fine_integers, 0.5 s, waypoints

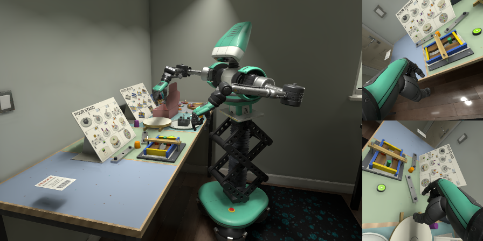R 531 -58 201, 3 -2 -100, 82 57 2, 36, tips 15 11 125, 15 81 125, 7 44 74, -10 40 66, -21 39 59. L 446 415 174, 0 -2 -100, -94 34 0, 19, tips 15 -23 124, 15 -71 126, 6 -43 74, -10 -40 66, -21 -39 59. Base. Camera 856 1442 546, -28 -91 -29, -96 29 0
53127,-5786,20118,14338,27547,25,3634,1511,1075,12454,1512,8056,12531,667,4361,7403,-997,3960,6605,-2094,3924,5934,44564,41509,17430,17987,-25620,207,1909,1534,-2285,12438,1527,-7066,12597,611,-4321,7394,-1021,-3972,6566,-2135,-3924,5927,0,0,0

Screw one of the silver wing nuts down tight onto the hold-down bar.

51933,-25871,19932,20037,23902,-116,3525,1517,1206,12454,1514,8138,12529,680,4365,7429,-1005,3941,6613,-2085,3934,5902,44578,41515,17429,17993,-25623,188,1931,1523,-2294,12438,1509,-7035,12590,606,-4334,7419,-1026,-3971,6530,-2107,-3913,5933,-7,-7,-2
